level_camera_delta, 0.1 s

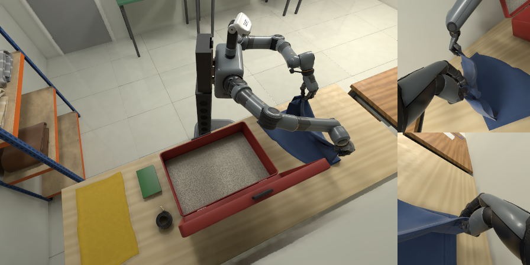R 753 1046 514, -1 100 1, 100 1 0, 0, tips 16 43 122, 24 57 125, 6 57 124, -13 52 121. L 604 933 828, 0 100 0, -47 1 88, 0, tips 18 -45 120, 25 -60 125, 6 -59 125, -13 -53 121. Base. Camera 1172, -3 85 53, 100 4 0

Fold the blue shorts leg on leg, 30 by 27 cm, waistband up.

R510491497500500500500t504526487i498481492m500491496r500500500 L492506498500500500500t503477488i498519492m500511495r500500500 B500500500
